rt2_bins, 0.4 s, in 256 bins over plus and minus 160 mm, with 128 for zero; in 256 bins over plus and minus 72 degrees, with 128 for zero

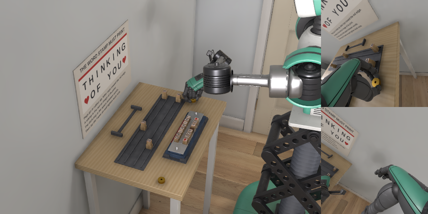R 442 -179 1278, 0 0 -100, 100 0 0, 96, tips 15 -12 123, 21 106 124, 4 106 125, -13 107 122, -28 104 102. L 482 -12 855, 2 2 -100, -82 -58 -3, 16, tips 15 -32 123, 24 -62 125, 6 -64 125, -10 -40 64, -21 -39 57. Base. Camera 45 1426 1939, 30 -74 -60, -92 -38 0

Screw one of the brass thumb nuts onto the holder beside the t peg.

0 128 128 128 128 128 128 0 128 128 128 128 128 128 128 128 128 128 128 128 128 128 128 126 134 167 128 128 144 251 127 134 130 128 126 129 128 126 129 128 128 125 128 128 126 128 128 128
